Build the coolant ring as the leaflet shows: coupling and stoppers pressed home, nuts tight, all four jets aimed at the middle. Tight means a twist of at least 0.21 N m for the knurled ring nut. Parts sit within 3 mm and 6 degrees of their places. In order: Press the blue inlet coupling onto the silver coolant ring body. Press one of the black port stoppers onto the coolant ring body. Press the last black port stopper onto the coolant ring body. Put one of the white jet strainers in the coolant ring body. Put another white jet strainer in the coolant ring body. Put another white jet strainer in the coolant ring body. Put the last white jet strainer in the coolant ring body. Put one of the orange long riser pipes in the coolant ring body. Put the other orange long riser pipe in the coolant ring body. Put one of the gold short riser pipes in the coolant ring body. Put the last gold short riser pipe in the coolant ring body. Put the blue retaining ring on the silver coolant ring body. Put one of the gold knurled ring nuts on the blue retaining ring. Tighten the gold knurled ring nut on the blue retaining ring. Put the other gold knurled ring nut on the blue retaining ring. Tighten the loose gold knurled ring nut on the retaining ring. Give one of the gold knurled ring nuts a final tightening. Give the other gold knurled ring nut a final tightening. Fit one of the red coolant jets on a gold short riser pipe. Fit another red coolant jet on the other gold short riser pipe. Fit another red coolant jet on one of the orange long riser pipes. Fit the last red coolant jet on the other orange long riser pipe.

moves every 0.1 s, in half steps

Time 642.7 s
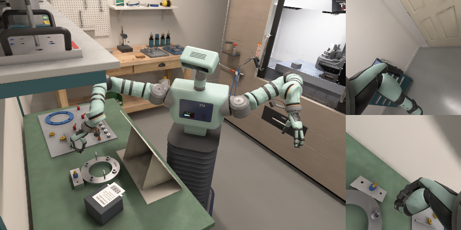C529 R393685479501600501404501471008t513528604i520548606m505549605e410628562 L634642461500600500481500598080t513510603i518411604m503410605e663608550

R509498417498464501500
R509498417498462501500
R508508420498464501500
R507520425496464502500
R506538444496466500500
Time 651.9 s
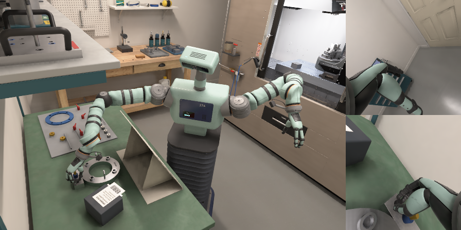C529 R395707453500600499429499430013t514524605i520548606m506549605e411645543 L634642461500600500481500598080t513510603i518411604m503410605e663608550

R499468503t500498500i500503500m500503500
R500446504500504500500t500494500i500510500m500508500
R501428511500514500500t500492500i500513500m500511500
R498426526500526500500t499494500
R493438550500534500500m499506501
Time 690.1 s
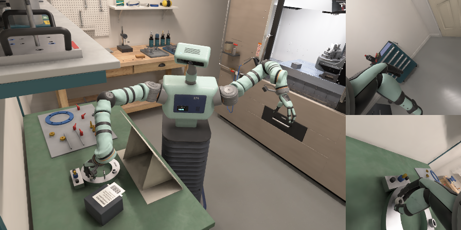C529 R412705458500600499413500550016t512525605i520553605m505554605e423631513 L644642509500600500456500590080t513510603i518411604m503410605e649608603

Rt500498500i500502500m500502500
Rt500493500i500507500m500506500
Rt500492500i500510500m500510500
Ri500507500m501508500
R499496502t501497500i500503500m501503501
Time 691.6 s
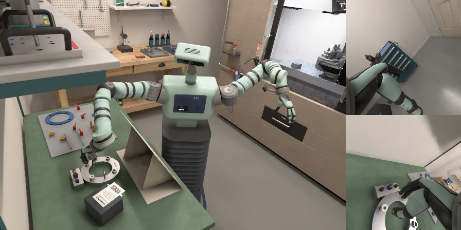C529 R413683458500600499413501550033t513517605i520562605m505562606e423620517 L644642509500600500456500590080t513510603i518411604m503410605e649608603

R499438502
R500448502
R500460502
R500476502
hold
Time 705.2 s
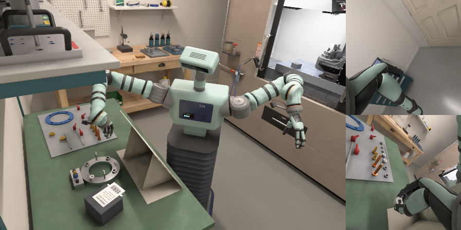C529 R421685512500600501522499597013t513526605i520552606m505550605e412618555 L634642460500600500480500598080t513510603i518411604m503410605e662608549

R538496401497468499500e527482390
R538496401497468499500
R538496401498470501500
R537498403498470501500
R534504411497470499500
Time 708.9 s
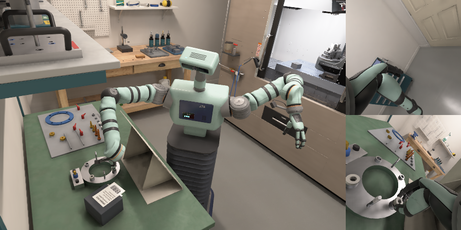C529 R436702472500600500475500597013t512526604i520551605m505549605e429625512 L634642460500600500480500598080t513510603i518411604m503410605e662608550

R499502503
hold
hold
hold
hold
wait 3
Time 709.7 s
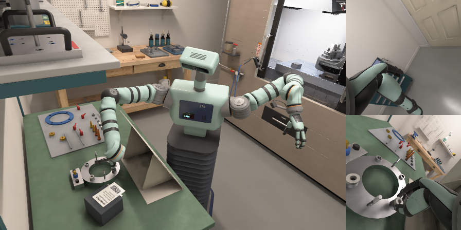C529 R436703472500600500475500597013t512525604i520551605m505549605e429626512 L634642460500600500480500598080t513510603i518411604m503410605e662608550

R499502503
R499506503
R499508503
R499508503
R499506503
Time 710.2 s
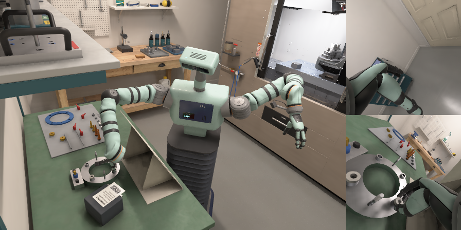C529 R436705472500600500475500597013t512525604i520551605m505549605e429627511 L634642460500600500480500598080t513510603i518411604m503410605e662608550

hold
hold
R498500501
hold
hold
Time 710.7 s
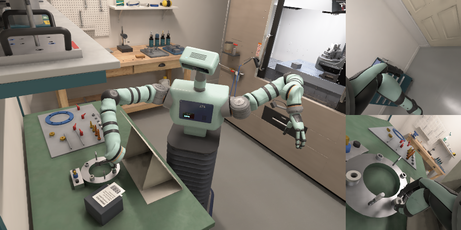C529 R436705472500600500475500597013t512525604i520551605m505549605e429627511 L634642460500600500480500598080t513510603i518411604m503410605e662608550

Rt502510497i499494498m500496498
Rt501504499i500498499m500499499
Rt500499500i500501500m500501500
Rt500499500i500502500
Rt500498500i500502500m500502501
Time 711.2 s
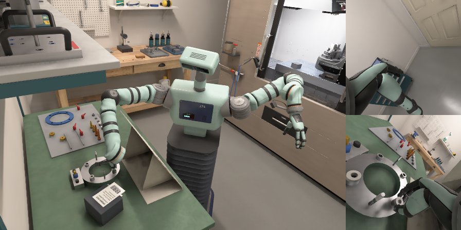C529 R436705472500600500475500597016t512523604i520553605m505550604e429627511 L634642460500600500480500598080t513510603i518411604m503410605e662608549

Rt500498500i500503500m500503501
Rt500495500i500506500m500509501
Rt500491500i500510500m500516501
Rt500494500
Rm500506500
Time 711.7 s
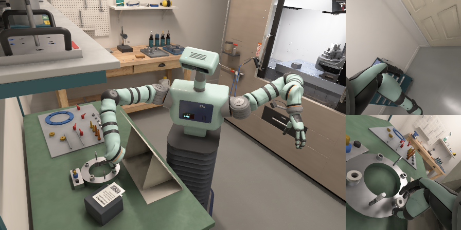C529 R436705472500600500475500597036t512516604i520563605m505565605e429627511 L634642460500600500480500598080t513510603i518411604m503410605e662608550

hold
hold
R499494503
R499476503
R500454504
R496436514500504500500
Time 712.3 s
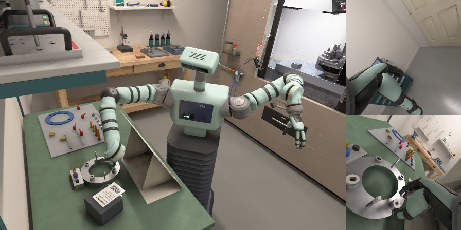C529 R435700472500600500475500597036t512515604i520564605m505564605e428624513 L634642460500600500480500598080t513510603i518411604m503410605e662608550

R489428526500508500500
R479440554500510500500
R470458580500512500500
R463478592502512499500
R460492599503514501500
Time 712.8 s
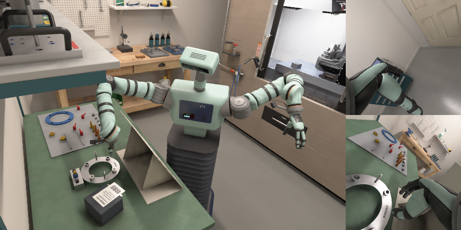C529 R429687488500600499484501599036t512515604i520564605m505564605e420615530 L634642460500600500480500598080t513510603i518411604m503410605e662608550

R460498599503514501500
R461498598502514499500
R461498598502514499500
R460498599503512501500
R461500600503512501500
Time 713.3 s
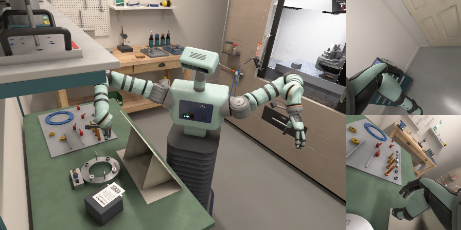C529 R418687515500600499497501600036t512515604i520564605m505564605e412617558 L634642460500600500480500598080t513510603i518411604m503410605e662608549

R462500599502514499500
R461500598502514499500
R461498598503514501500e513526600
R462498599503514501500e523508594
R461498600503512501500e531494583
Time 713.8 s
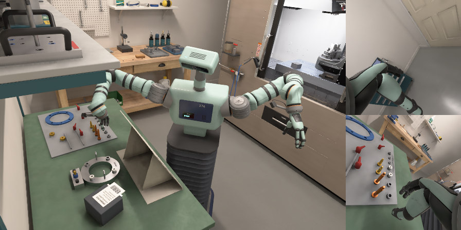C529 R408687541501600499510501599036t512515604i520564605m505564605e414624587 L634642460500600500480500598080t513510603i518411604m503410605e662608549

R460498599504512503500e537482573
R461498598501514502500e540474562
R463500592501512502500
R466504584503510501500
R473522569503510501500
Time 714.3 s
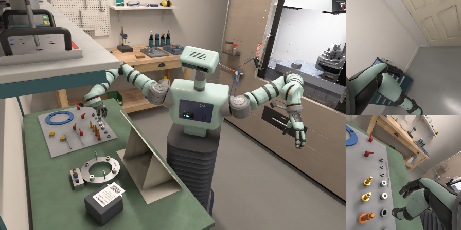C529 R398688566500600500521500598036t512515604i520564605m505564605e424620604 L634642460500600500480500598080t513510603i518411604m503410605e662607549

R481538549501510502500
R489546526501506502500e498520505
R495544512
R500536504
R501526502e492498489
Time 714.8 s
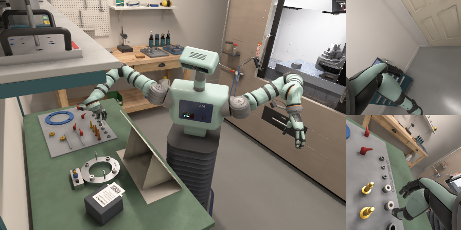C529 R395700573500600500526500597036t512515604i520564605m505564605e424624605 L634642460500600500480500598080t513510603i518411604m503410605e662608549

R501514502
hold
hold
hold
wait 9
R502496499
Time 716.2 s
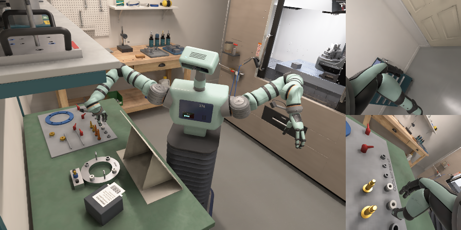C529 R395702574500600500526500597036t512515604i520564605m505564605e423623604 L634642460500600500480500598080t513510603i518411604m503410605e662608549

hold
hold
hold
R502510504t501501500
R504522503t501505500i499498500m500497500
R503524501t500502500i500498500m500498500e491500487
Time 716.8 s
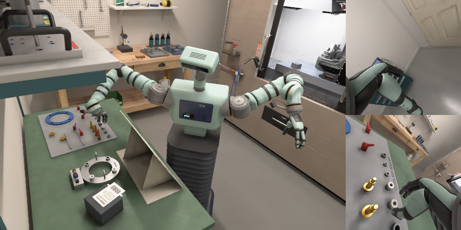C529 R395705573500600500526500597035t513516604i520564605m505564605e422624603 L634642460500600500480500598080t513510603i518411604m503410605e662608549

R501520502t500503500i500498500e492494484
R501516502t500507499i500496500m500496499e492496486
R501512502t500501500i500499500m500499500e494498489
R501506502t500505499i500497499m500497499
Rt500497500i500501500m500500501
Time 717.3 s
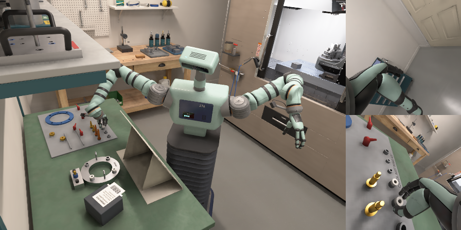C529 R395710574500600500526500597026t513521604i520560605m505560605e421623599 L634642460500600500480500598080t513510603i518411604m503410605e662608549

Ri500500501
Rt500496501i500501501
Rt500501501i500498500m500497500
Rt500504500i500493499m500494499
Rt500505500
Rt500505500i500495500m500495500
Rt500504500i500496500m500495500
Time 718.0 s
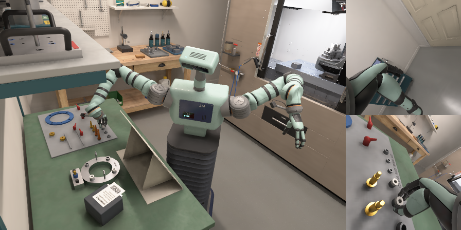C529 R395710574500600500526500597018t513523604i520554605m505554605e421623599 L634642460500600500480500598080t513510603i518411604m503410605e662608549

Rt500504500i500496500
Rt500499500i500495500m500499500
Rt500505499i499499500m500498499
Rt501511497i499497499m500496498
Rt501513496i499496498m500495498
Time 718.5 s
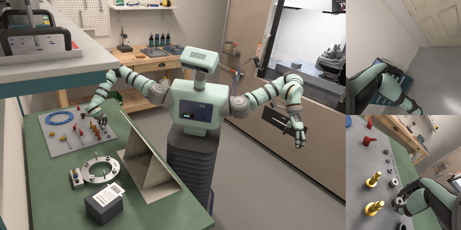C529 R395710574500600500526500597015t513525605i520552606m505552605e421623599 L634642460500600500480500598080t513510603i518411604m503410605e662608549

Rt501510497i499496498m500496498
Rt500510497i499495498m500494498
R501494502
R501486502
R501470502
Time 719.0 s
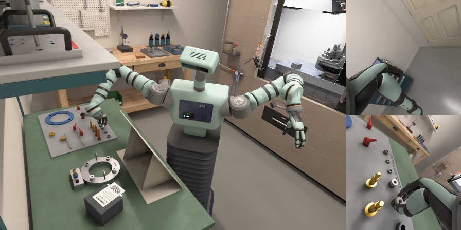C529 R395709574500600500526500597014t513526604i520552605m506552605e421622600 L634642460500600500480500598080t513510603i518411604m503410605e662608549

R503452501
R502432499500490500500
R502420495500480500500t501512497i499494499m499493497
R503420471500472500500t501513496m499492497e514478504
R503430442502466499500t501514496e496484484
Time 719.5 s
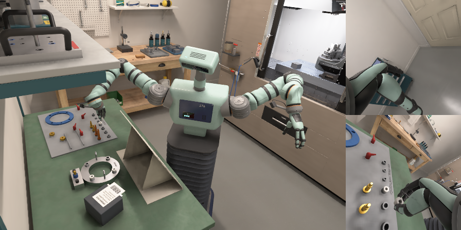C529 R395691571499600500513501599014t513526604i520552605m505552605e426616604 L634642460500600500480500598080t513510603i518411604m503410605e662608549

R503456417502464499500i499494498e476492459
R505478402502464499500e463502443
R506492397499464498500e461510435
R504496398499464498500e462516432
R505496400500464500500
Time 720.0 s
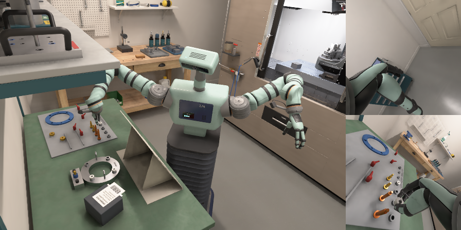C529 R396685545500600501478499598013t513526604i520552605m505552605e417618588 L634642460500600500480500598080t513510603i518411604m503410605e662608549

R505496400498464501500
R507498399498464501500
R507498399498464501500
R505498400498464501500
R505496400497464499500
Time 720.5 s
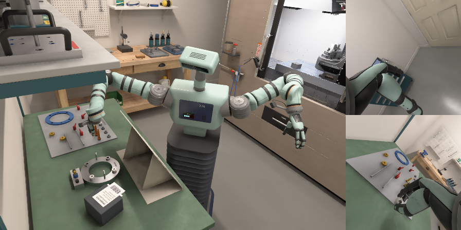C529 R397685516500600501447499585013t513526604i520552605m505552605e410624567 L634642460500600500480500598080t513510603i518411604m503410605e662608549

R505496400498462501500
R505498402498464501500e501512422
R505500404498466501500e508502426
R505504411498466501500e512498430
R503522430498470501500
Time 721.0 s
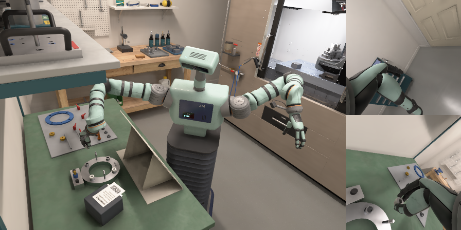C529 R399686489501600501422500562013t513526604i520552605m505552605e411626546 L634642460500600500480500598080t513510603i518411604m503410605e662608549

R500538450498474501500
R499546473498482501500
R500546491
R500538500496498500500
R499528503497498499500t500511497i500495498m500493497
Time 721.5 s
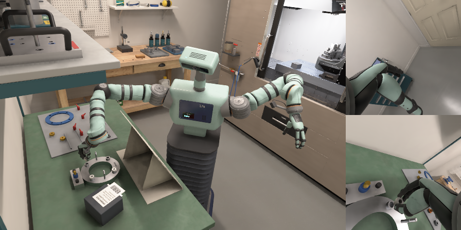C529 R399698481500600500414500551013t513526604i520552605m505552605e411632540 L634642460500600500480500598080t513510603i518411604m503410605e662608550

R499514503t500509498i500496499m500494498
hold
hold
hold
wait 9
R500500504
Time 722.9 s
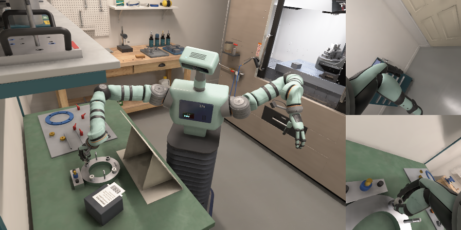C529 R399700481500600500414500551014t513525605i520551605m505552606e411633540 L634642460500600500480500598080t513510603i518411604m503410605e662608549

R500504504
R499504503
R499502503
R499502503
R501502502
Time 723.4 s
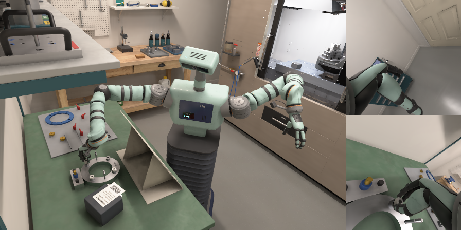C529 R398702482500600500414500551014t513525605i520551605m505552606e411634540 L634642460500600500480500598080t513510603i518411604m503410605e662608549

R501502502
R501502502
Rt501510497m500494497
hold
hold
